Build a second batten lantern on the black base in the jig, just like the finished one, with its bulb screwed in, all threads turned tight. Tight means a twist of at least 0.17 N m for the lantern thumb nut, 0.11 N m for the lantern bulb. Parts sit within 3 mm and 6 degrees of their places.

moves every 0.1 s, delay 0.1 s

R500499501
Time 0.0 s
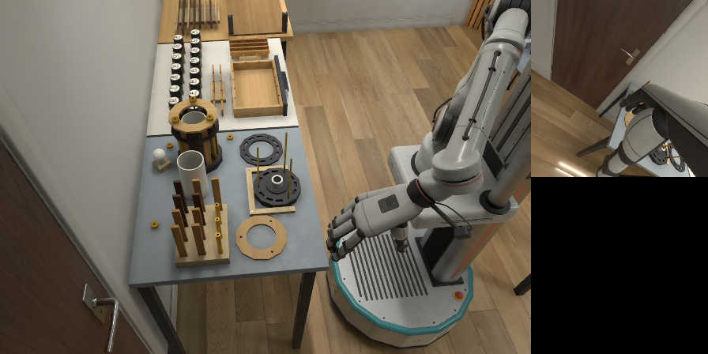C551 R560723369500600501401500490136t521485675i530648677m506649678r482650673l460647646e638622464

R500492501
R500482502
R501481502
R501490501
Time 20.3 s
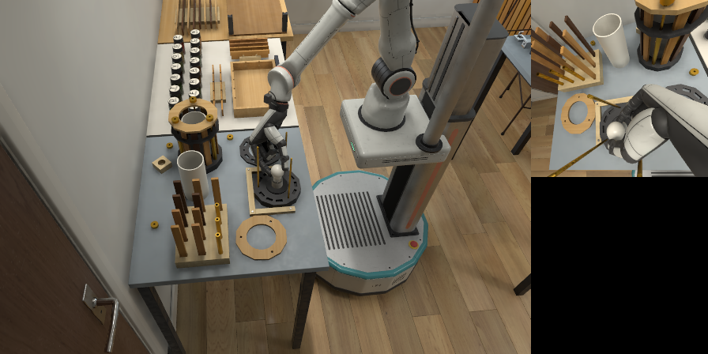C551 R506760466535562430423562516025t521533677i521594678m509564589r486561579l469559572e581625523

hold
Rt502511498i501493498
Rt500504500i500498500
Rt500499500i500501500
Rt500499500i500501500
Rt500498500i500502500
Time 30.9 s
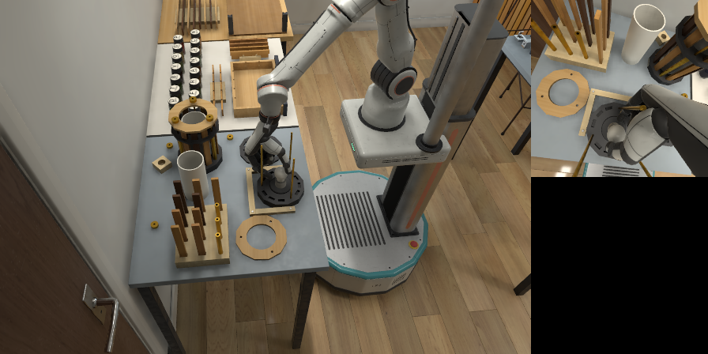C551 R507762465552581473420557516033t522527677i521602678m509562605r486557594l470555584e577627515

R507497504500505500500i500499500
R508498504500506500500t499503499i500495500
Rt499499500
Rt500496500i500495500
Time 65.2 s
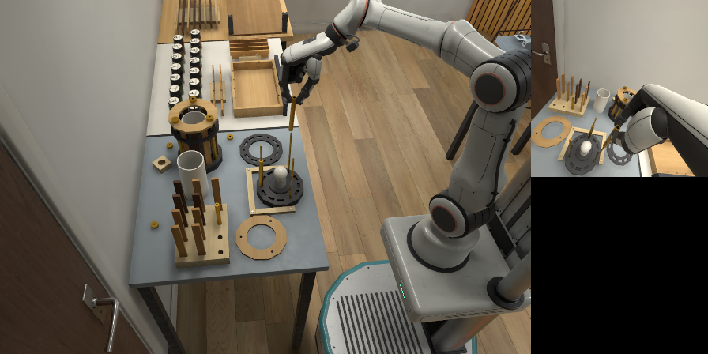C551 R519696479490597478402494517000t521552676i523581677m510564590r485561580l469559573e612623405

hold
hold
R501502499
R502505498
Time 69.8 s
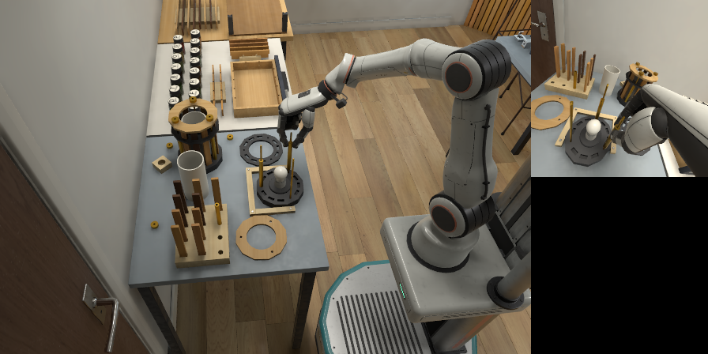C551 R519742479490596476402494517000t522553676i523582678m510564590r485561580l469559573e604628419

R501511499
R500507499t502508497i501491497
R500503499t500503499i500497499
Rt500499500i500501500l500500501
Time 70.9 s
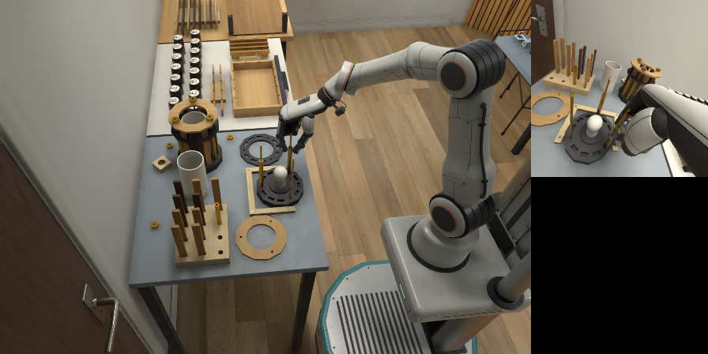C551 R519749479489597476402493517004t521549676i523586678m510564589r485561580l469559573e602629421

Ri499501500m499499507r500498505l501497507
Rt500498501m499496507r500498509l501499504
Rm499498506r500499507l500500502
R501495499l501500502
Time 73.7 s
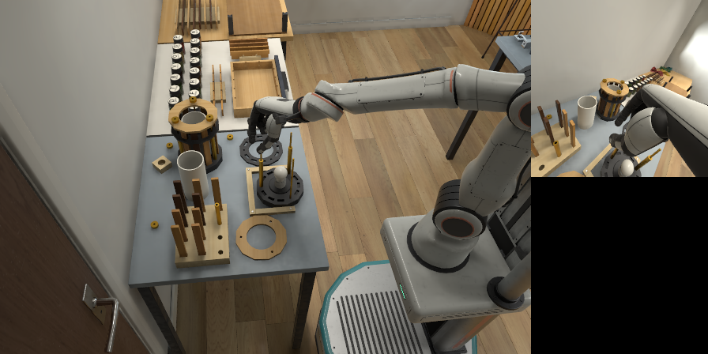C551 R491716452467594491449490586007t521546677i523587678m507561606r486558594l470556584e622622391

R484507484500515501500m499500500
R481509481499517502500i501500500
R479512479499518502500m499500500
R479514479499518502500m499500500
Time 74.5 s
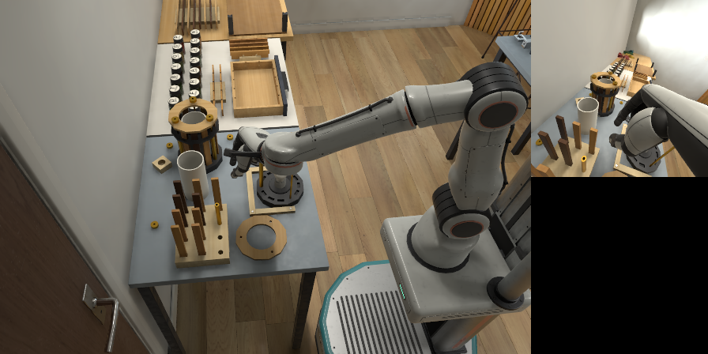C551 R475725436462592507497491600007t521546677i525586678m506562606r486558594l470556584e599625394

R479516478499519502500i500501500
R479518479498517502500m499500500
R483526483498514501500i501501500m498500499
R488533488499511501500
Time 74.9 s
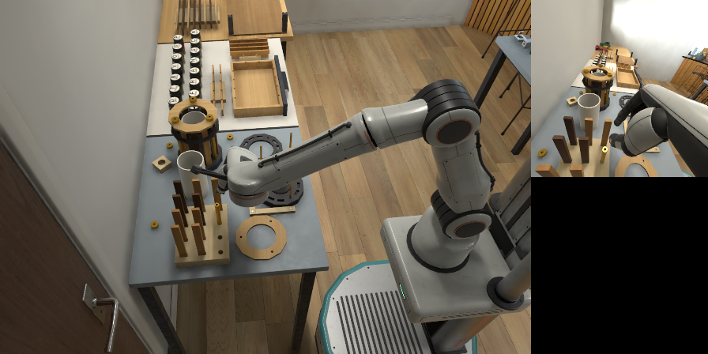C551 R466732427464592517525492596007t521546677i526586678m505562606r486558594l470556584e579632390

R494530494
R498522498i501501501m498499500
R502510500499500500500
R502502501
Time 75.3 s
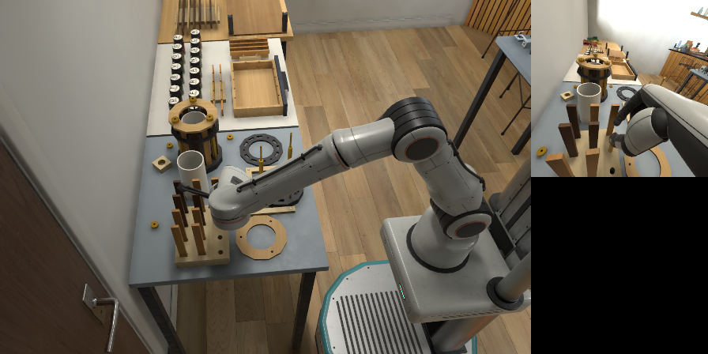C551 R463745424465591520535493593007t521546677i527586678m504562606r486558594l470556584e568639387

R501499501i501501500m498500499
hold
Ri501502500m498500499
Ri501502500m498500500
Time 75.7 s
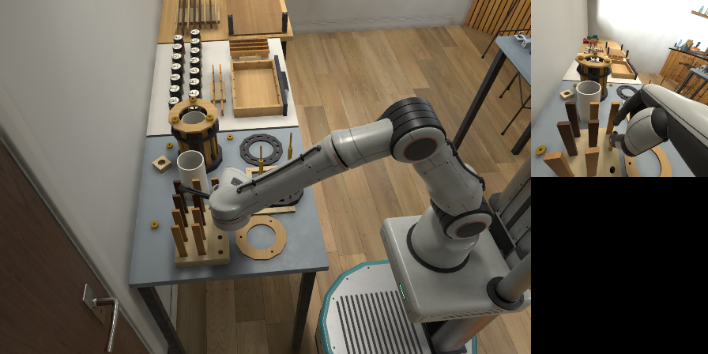C551 R463746424465592520535493593006t521546677i529585678m502562606r486558594l470556584e568639387

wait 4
R501499501
hold
hold
R502497501r499499500
R502485501
R501471500
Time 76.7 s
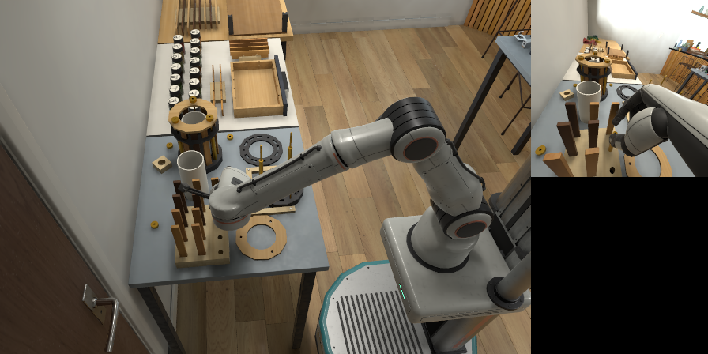C551 R463746424465592520535494593007t521546677i531585678m501562606r486558594l470556584e568639387

R500464500
R501467500
R501480500
hold
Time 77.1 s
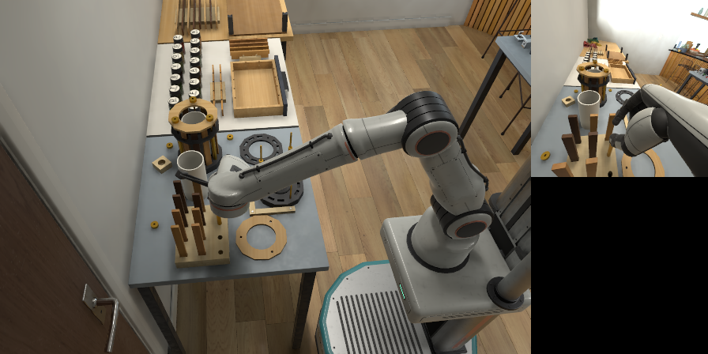C551 R463732424465592519535494593007t521546677i531585678m501562606r485557595l470556584e573635388

hold
hold
hold
Rt500498500i501504501m498500500
Rt500486503i503517504m498500511
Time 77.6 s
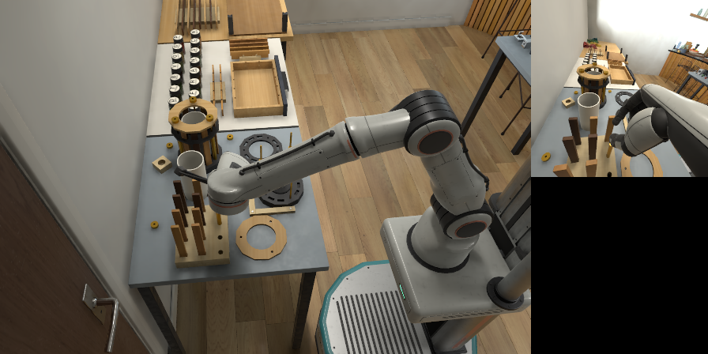C551 R463731424465592520535493593007t521546677i531585678m501562606r485557595l470556584e574635388

R501499501t500464503i506539504m499513540
Rt500449500i510545502m500552566r500500499
Rt501457497i506540497m498584558
Rt501471495i502527494m499571529
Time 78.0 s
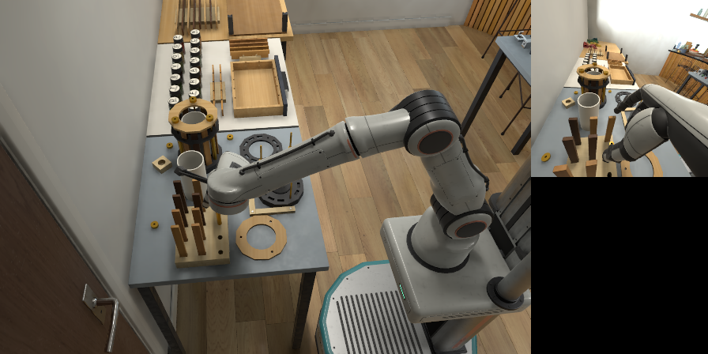C551 R463731424465592520535493593084t521504680i539629682m500591663r485557594l470556584e574635388

R501499500i497515496
Rm504512499
Ri498506498m503504499
Ri498503499m503501500
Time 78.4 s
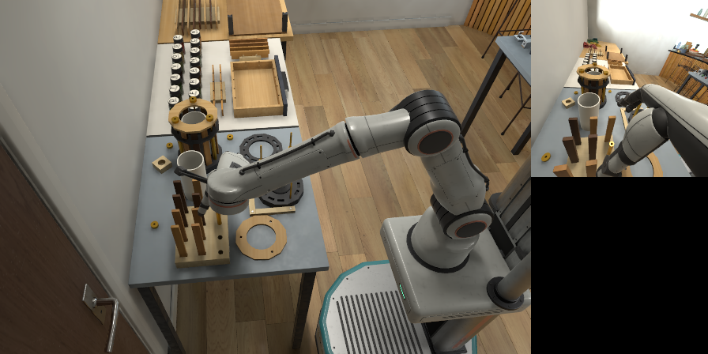C551 R463731424465592520535493593136t522485675i537647678m504648678r485557594l470556584e574635388

Ri495501499m501479499
Ri491502499m499439481
Ri491501499m500420447
Ri491503498m502442436
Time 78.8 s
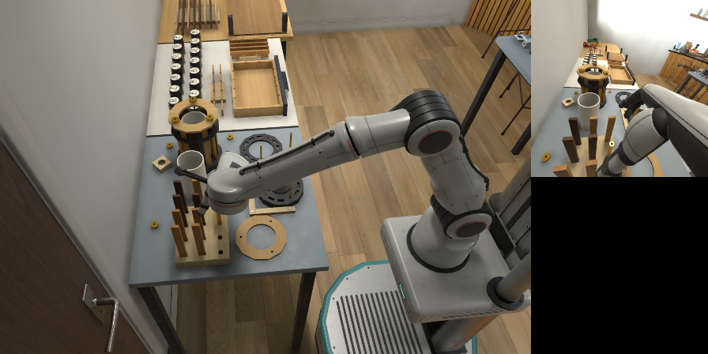C551 R463731424465592520535493593120t522484675i530646678m505605669r485557594l470556584e574635388

Ri494502499m502474454
Ri497503499m500495483
Ri498504498m500499496
Rm501499493
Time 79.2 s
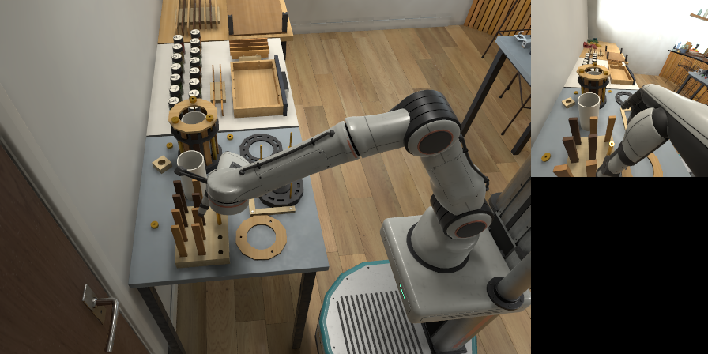C551 R463731424465592520535493593099t522484675i523646677m508562612r485557594l470556584e574635388

R501500500t500505501i499494501
R501501500t500511502i500488502
R501502501t500513501i500483502
R501502501t500513500i500486500
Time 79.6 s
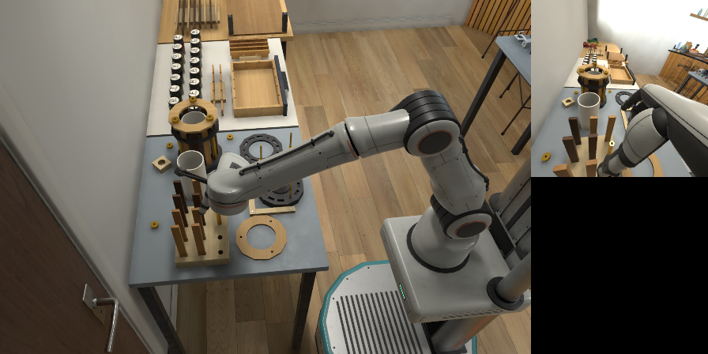C551 R463731424465592520535493593087t522492677i522638678m509561606r485557594l470556584e573635388

R501502501t499510500i499489500
R501502500t499511500i499489500
R501502500t500512500i500487500
R501502500t500511500i500489500
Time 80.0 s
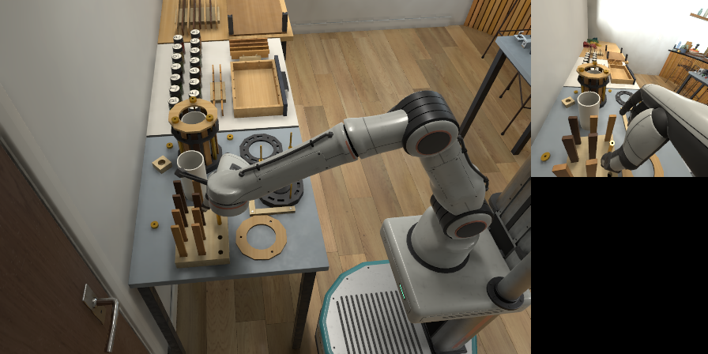C551 R463733424465592520535493593064t521506677i521622678m509561606r485557594l470556584e573636388

R501502500t500510500i500489500
R501502500t500510500i500488500
R501503501t500510500i500488500
R501503501t500510500i500487500
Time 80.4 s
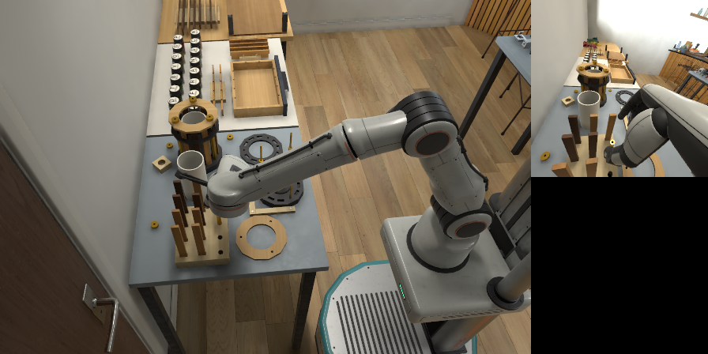C551 R463734424465592520535493593046t521518677i521609678m509561606r485557594l470556584e573636388

R501503501t500510500i500488500
R502504500t500510500i500487500
R502505500500499501500t500511500i500493500
R501505500t500511500i500494500
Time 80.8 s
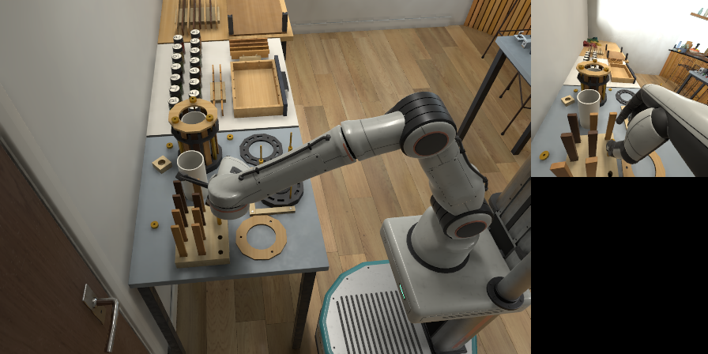C551 R463736424465592520535493593026t521530677i522594678m509561605r485557594l470556584e572636388

R501504500t500512500i500496500
R501505500t500501499i500495499
R501505501t500505498i501491498m500501497r500500497l500500498
R501505501t500503500i500499500m500501500r500500499l500500501
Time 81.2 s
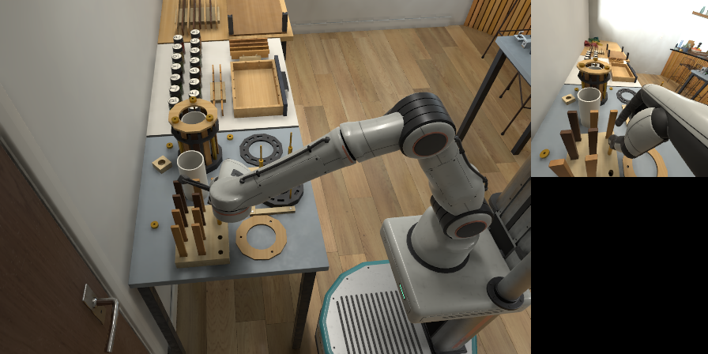C551 R463738424464591519535494594011t521541676i522587678m509561605r485557594l470556584e572636388

R501505501t500505499i500497499l501500500
R501505500t501507498i501495498m500500497r500501497l501500498
R501504500501500500500t500501500i500503500m500500501r500500501l501500501
R501504500
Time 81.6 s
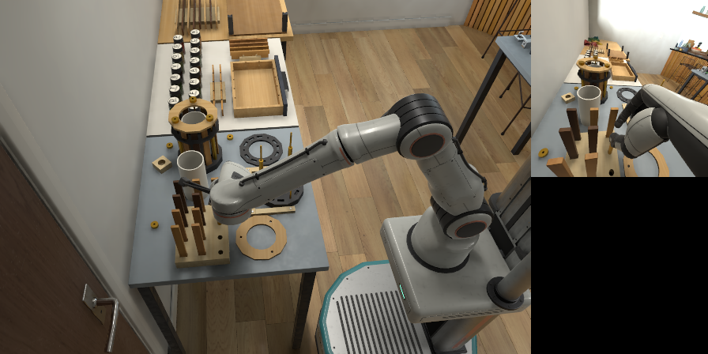C551 R463741424464591519535494594002t522548675i523580676m509562603r485557591l470556583e571637388

R501505500t499497502
R501504501i499502501
R501502500
R501501500
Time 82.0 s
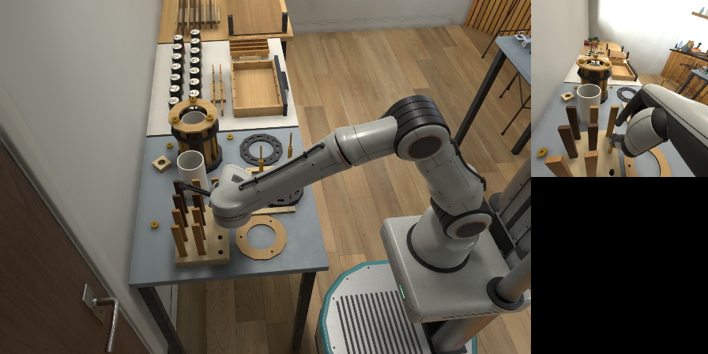C551 R463743424464591520535493594008t521545677i522587678m509562606r485557594l470556585e569638387

R501501500
R501502501
R501502501
R501502500
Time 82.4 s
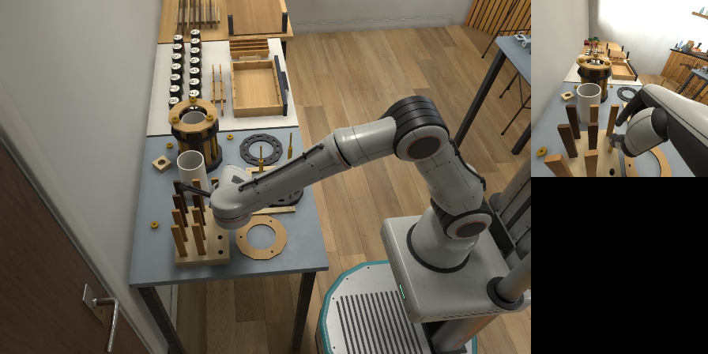C551 R463744424464591520535493594008t521545677i522587678m509562606r485557594l470556585e569638387

R501501500
R501501500
R501502501
R501502500
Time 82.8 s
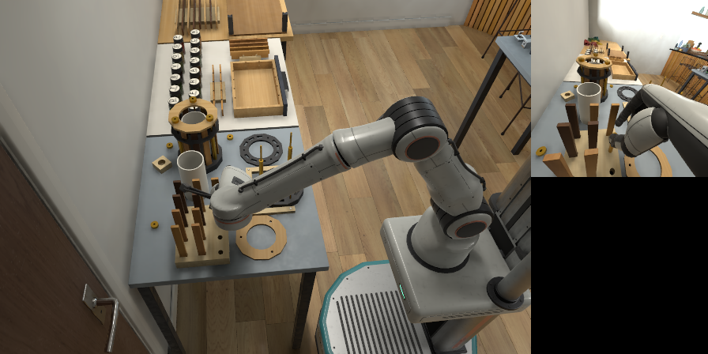C551 R463745424464591520535493594008t521545677i522587678m509562606r485557594l470556585e569638387

R501501500
hold
hold
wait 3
R501507500499500500500
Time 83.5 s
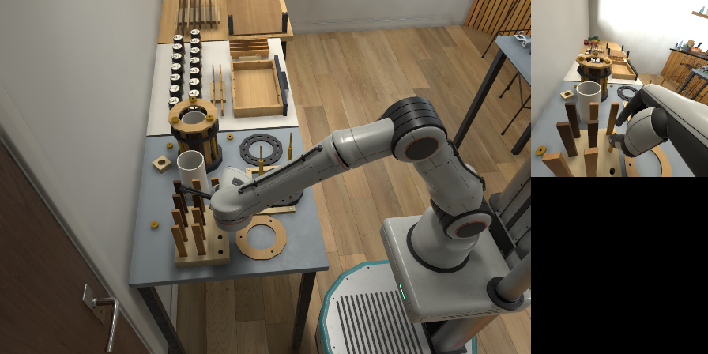C551 R463746424464591520535493594008t521545677i522587678m509562606r485557594l470556585e568639387

R500515500
R500516500
R501512500
R502506500500500500500
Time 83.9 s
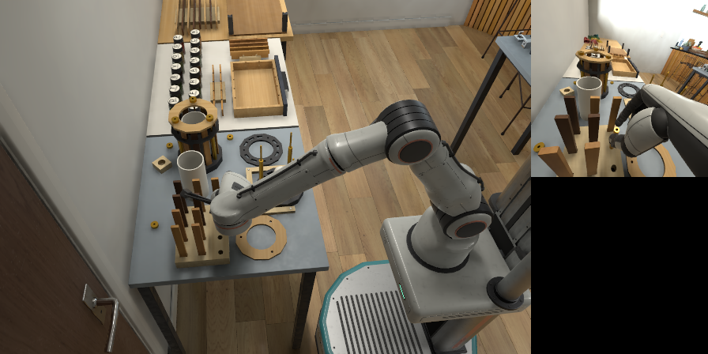C551 R463752424465591519535494594008t521545677i522587678m509562606r485557594l470556585e566640387

R502504500
R501502500
hold
hold
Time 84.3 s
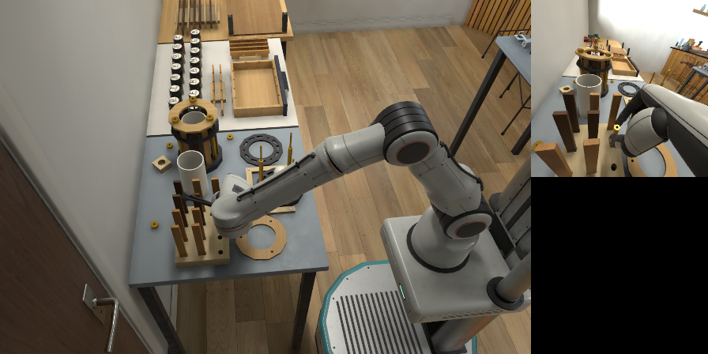C551 R463754424465591520535494594008t521545677i522587678m509562606r485557594l470556585e565641387

Rt500504500i500497500
Rt500506500i500495500
Ri500495500
Rt500505500i501494500
Rt500500499i500497500
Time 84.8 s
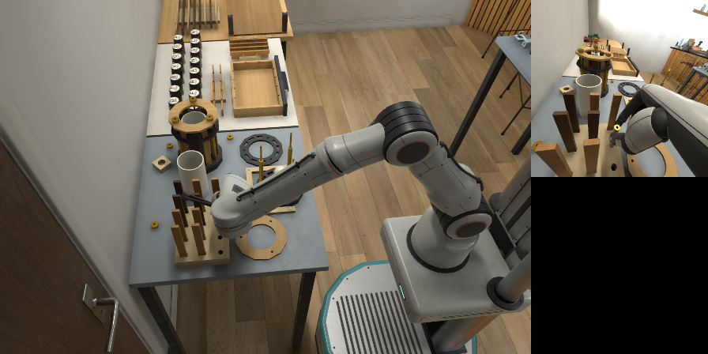C551 R463754424465591520535494594002t521550677i522584678m509562606r485557594l470556585e565641387

Rt501505498i501495498m500500499r500500499l500500499
Rt501510496i502490496m500499495r500500496l501500496
Rt501515496i502487495r501500496
Ri502488496m500500495r501500496l502501496
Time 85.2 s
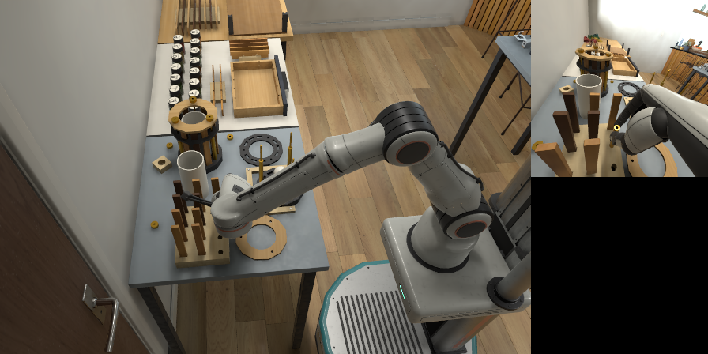C551 R463754424465592519535494594000t521551676i523581678m509562604r485557593l469556584e565641387

Rm500500495r500500496l501501496
Rr500500496
Rm500500496r500501496l500501497
Rm500500496r500501496l500501497
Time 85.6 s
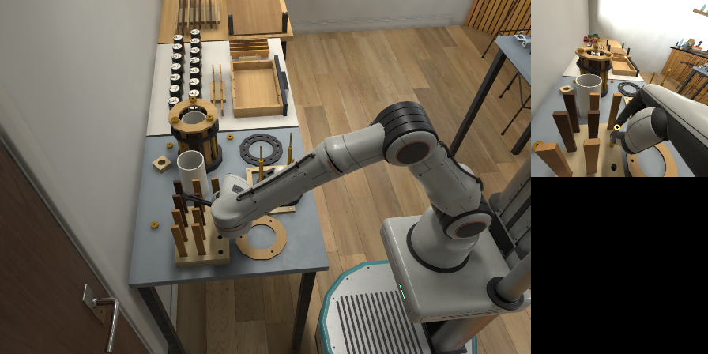C551 R463754424465592519535494594000t521552676i523581678m509562598r486557587l470557578e565641387

R501495501
R501476501t502512496m500500496r500501496l500501497
R503456501500499500500m500500496l500501497
R511452505500493500500
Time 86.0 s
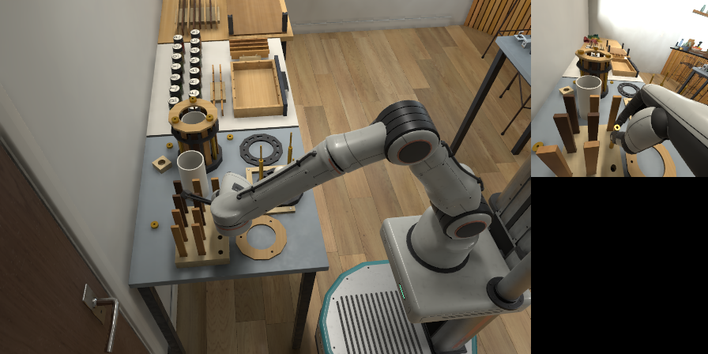C551 R463750424465591520535493594000t521552676i523581678m509562594r486558583l470558575e567640387

R520462510500487500500m500501497r499502498l500501498
R526472514500483500500
R528475514500482500500
R529476514500482500500m500501499r500502499
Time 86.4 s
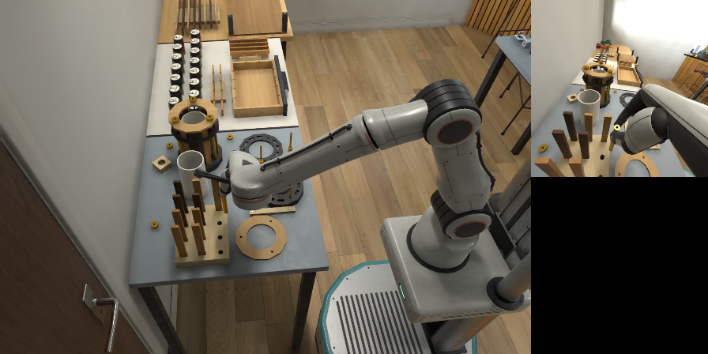C551 R470733427462592513518494598000t521552676i523581678m509563590r486560580l469559572e585629391

R528477514500482500500
R528477514500482500500
R528477514500482500500
R528477514500481500500
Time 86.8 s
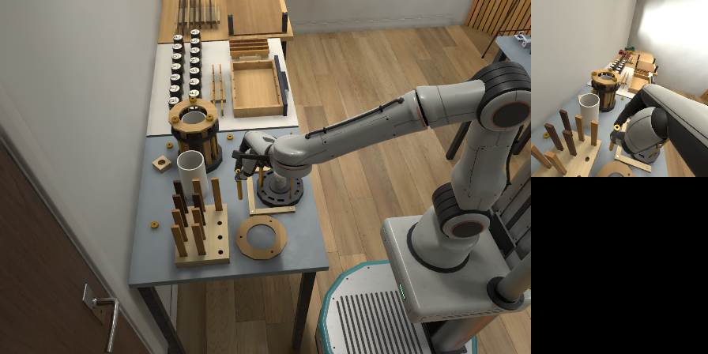C551 R481723433460592501490494599000t521552676i523581678m509564589r486561579l469559572e609623393

R527477514500482500500
R524480512500485500500
R520483510500487500500
R517485509500488500500
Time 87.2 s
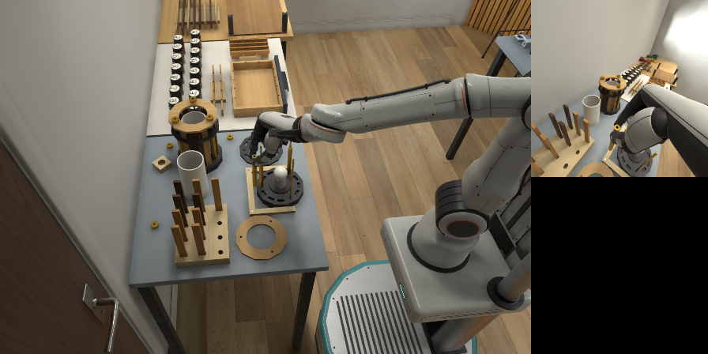C551 R492714438461591490464494593000t521552676i523581678m509564589r486561579l469559572e628623390

R516486509501489500500
R515487508500490500500
R515487507500490500500
R515487507500490500500
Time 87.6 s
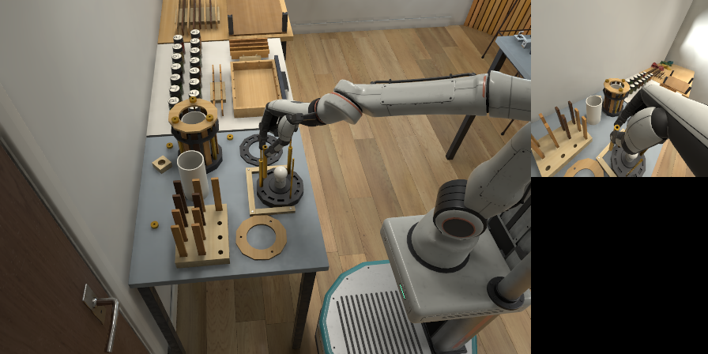C551 R499709442462591485450494586000t521552676i523581678m509564589r486561579l469559572e635624385

R515487507500489500500
R515487508500489500500
R515486508500489500500
R516485509500487499500
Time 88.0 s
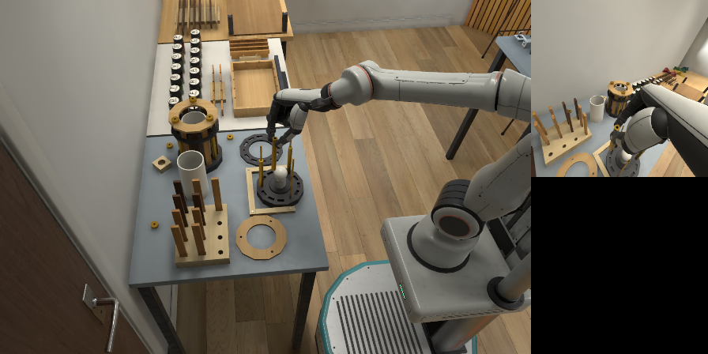C551 R506703445465591479436494577000t521552676i523581678m509564589r486561579l469559572e637625380

R519484510500485499500
R521482511500484500500
R520484510500485500500
R517488509499487500500
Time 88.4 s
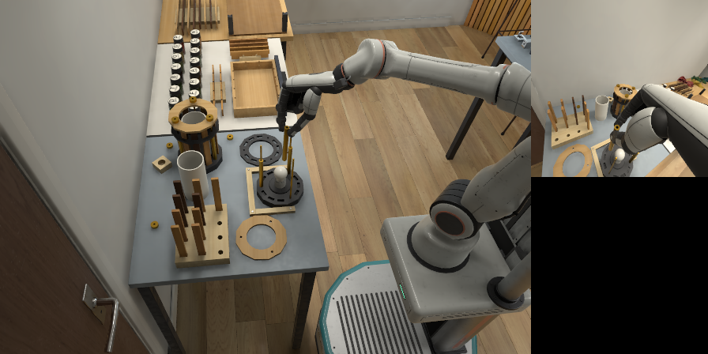C551 R514696449470591472422493562000t521552676i523581678m509564589r486561579l469559572e634625377

R511498506499492499500
R506507503499496499500
R502510500
R501507500500499499500
